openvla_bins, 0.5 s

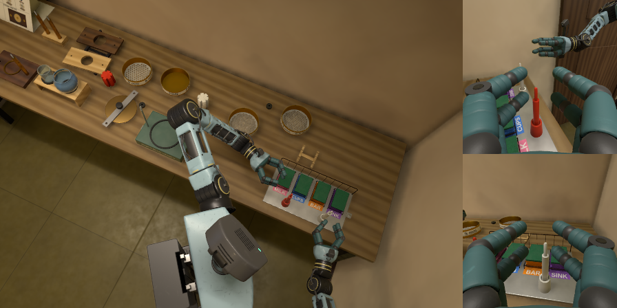R 368 268 1305, 27 -89 37, 96 26 -6, 30, tips 18 -23 131, 19 23 131, -19 23 131, -19 -23 131. L 185 96 1367, 70 67 -24, -72 64 -28, 29, tips 19 23 131, 19 -23 131, -19 -22 131, -19 23 131. Base. Camera 2283, 4 -38 -93

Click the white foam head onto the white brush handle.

125 128 126 128 129 128 69 128 128 128 128 128 128 128 128 128 128 128 128 125 128 127 128 129 128 67 128 128 128 128 128 128 128 128 128 128 128 128 94 130 129
